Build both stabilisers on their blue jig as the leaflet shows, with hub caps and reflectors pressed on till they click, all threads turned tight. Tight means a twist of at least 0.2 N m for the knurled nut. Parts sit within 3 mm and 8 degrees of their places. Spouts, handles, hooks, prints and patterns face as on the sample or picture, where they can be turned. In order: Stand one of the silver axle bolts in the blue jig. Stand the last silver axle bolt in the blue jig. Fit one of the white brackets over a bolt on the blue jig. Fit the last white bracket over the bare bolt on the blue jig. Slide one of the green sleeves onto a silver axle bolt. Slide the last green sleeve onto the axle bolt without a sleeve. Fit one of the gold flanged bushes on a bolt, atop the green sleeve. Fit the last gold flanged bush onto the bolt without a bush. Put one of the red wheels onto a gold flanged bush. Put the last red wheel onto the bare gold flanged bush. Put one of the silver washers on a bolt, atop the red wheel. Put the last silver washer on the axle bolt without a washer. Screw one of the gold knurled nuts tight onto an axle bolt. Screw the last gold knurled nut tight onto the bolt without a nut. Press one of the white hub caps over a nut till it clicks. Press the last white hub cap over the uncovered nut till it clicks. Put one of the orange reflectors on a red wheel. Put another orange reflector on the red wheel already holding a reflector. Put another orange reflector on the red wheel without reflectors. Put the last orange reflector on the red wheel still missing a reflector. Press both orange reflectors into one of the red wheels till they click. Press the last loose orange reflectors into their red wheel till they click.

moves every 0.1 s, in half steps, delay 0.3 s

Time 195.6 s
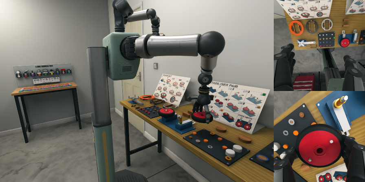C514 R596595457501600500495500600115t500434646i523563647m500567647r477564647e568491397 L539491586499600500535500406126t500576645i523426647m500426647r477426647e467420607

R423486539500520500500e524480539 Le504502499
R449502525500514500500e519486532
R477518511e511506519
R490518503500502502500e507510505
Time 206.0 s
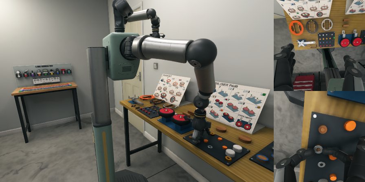C514 R580621430501600499571500571016t500480629i523601631m500514631r477602630e553499381 L539490586499600500535500406126t500576645i523426647m500426647r477426647e467420607

Ri500494505r500494505
Ri500495504r500494505
Rr500494504
hold
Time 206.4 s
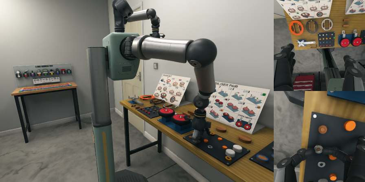C514 R580621430501600499571500571016t500481629i523597634m500514631r477598633e553499381 L539490586499600500535500406126t500576645i523426647m500426647r477426647e467420607

R496498501
R496486501i500499501r500496502
R498470500r500495503
R498444502r500494503
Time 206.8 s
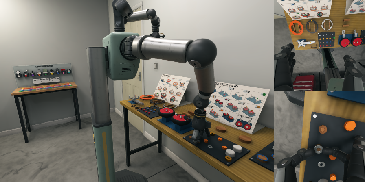C514 R580621430501600499571500571016t500481629i523592638m500514631r477591639e553499381 L539491586499600500535500406126t500576645i523426647m500426647r477426647e467420607

R496416503
R490408518r500496502e488474490
R480418543e511476508
R469444569
